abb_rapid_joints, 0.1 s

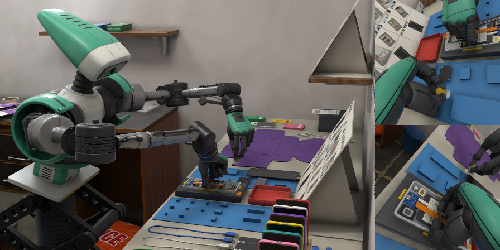R joints 114 39 -101 100 116 -50 -36, 512 -6 22, 0 1 -100, 5 100 1, 6, tips 17 32 106, 18 62 107, 6 43 74, -10 40 66, -22 39 59. L joints 95 60 -69 105 95 -65 -12, 562 164 74, 0 0 -100, -57 82 0, 4, tips 15 -36 125, 24 -55 126, 6 -56 125, -10 -43 56, -22 -42 51. Torso joints 129. Base. Camera 907 -1483 614, -29 92 -25, 96 29 -2
T_ROB_R: MoveAbsJ [114.3,38.8,-101.3,100.1,115.9,-50.2,-35.8], vmax, fine, tool0;
T_ROB_R: g_MoveTo 6.0;
T_ROB_R: Set_thumb [17.4,31.8,106.2];
T_ROB_R: Set_index [17.9,62.3,107.4];
T_ROB_R: Set_middle [6.3,43.3,74.3];
T_ROB_R: Set_ring [-10.1,40.4,65.8];
T_ROB_R: Set_little [-21.8,39.2,59.2];
T_ROB_L: MoveAbsJ [94.7,59.5,-69.1,104.6,94.6,-65.5,-12.5], vmax, fine, tool0;
T_ROB_L: g_MoveTo 4.5;
T_ROB_L: Set_thumb [15.3,-36.1,124.6];
T_ROB_L: Set_index [24.4,-55.1,125.7];
T_ROB_L: Set_middle [6.4,-56.0,125.0];
T_ROB_L: Set_ring [-9.9,-42.7,56.1];
T_ROB_L: Set_little [-21.9,-41.9,51.0];
Set_torso [128.9];
Set_base [0.0,0.0,0.0];

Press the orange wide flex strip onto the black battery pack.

T_ROB_R: MoveAbsJ [114.2,38.4,-101.3,99.9,115.8,-50.2,-35.7], vmax, fine, tool0;
T_ROB_R: g_MoveTo 6.1;
T_ROB_R: Set_thumb [17.4,32.0,106.7];
T_ROB_R: Set_index [17.9,63.1,108.1];
T_ROB_R: Set_middle [6.2,43.3,74.4];
T_ROB_R: Set_ring [-10.1,40.4,65.7];
T_ROB_R: Set_little [-21.5,39.3,59.3];
T_ROB_L: g_MoveTo 0.0;
T_ROB_L: Set_thumb [15.9,-46.8,121.3];
T_ROB_L: Set_index [22.1,-47.2,122.7];
T_ROB_L: Set_middle [6.3,-51.2,122.6];
T_ROB_L: Set_ring [-10.0,-42.7,56.5];
T_ROB_L: Set_little [-21.5,-42.0,51.0];
Set_base [-0.1,0.0,0.0];
